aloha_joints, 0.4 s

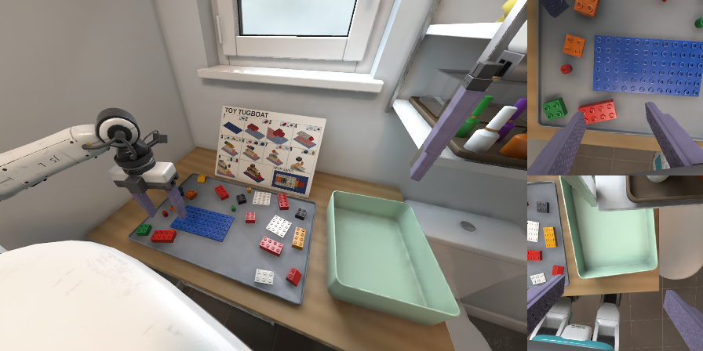R joints 136 25 -106 86 -50 98 -122, 426 -112 359, 0 0 -100, 0 -100 0, 128. L joints 123 108 -115 129 -93 101 -130, 268 444 109, 0 -1 -100, 45 -89 0, 78. Torso joints 375. Base. Head 31 40. Camera 142 44 514, 65 40 -64, 52 -85 0
[2.152, 1.886, -2.008, 2.252, -1.625, 1.769, -2.273, 0.61, 2.366, 0.433, -1.851, 1.497, -0.868, 1.713, -2.131, 1.00, 0.375, 0.000, 0.000, 0.000, 0.549, 0.699]

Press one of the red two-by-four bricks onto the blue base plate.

[2.020, 2.000, -2.059, 2.244, -1.765, 1.625, -2.323, 0.61, 2.366, 0.434, -1.852, 1.497, -0.868, 1.713, -2.130, 1.00, 0.375, 0.000, 0.000, 0.000, 0.549, 0.699]
